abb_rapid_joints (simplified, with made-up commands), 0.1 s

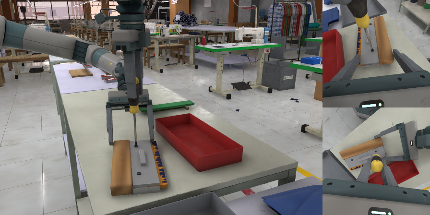R joints 114 44 -111 111 -75 81 102, 561 -236 189, 0 0 -100, 64 77 -1, 31. L joints 73 14 -91 89 -77 42 -41, 551 -202 36, -15 -75 -64, -98 20 -1, 111. Torso joints 706. Base. Camera 384 -969 389, 31 90 -31, 94 -33 -2
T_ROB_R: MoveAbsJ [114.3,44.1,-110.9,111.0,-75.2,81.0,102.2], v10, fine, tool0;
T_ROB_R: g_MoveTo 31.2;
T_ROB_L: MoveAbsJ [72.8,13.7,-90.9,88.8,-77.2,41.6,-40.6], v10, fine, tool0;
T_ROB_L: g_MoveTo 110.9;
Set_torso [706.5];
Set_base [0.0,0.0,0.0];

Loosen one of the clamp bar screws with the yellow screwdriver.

T_ROB_R: MoveAbsJ [111.6,44.5,-107.7,111.1,-76.8,82.8,64.5], v150, fine, tool0;
T_ROB_R: g_MoveTo 0.0;
T_ROB_L: MoveAbsJ [72.7,13.6,-90.9,88.7,-77.2,41.6,-40.6], v10, fine, tool0;
T_ROB_L: g_MoveTo 106.7;
